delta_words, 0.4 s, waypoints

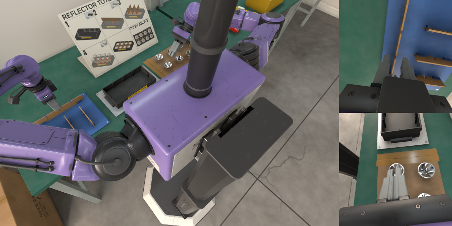R 31 653 745, -47 71 -53, -75 0 66, 4. L -464 664 435, 0 100 0, 68 0 -73, 26. Base. Camera 726, 2 86 52, 100 -3 0

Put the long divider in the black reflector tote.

R left 4 down 13 near 3 tipaway 0 open 3 L down 1 B500500500
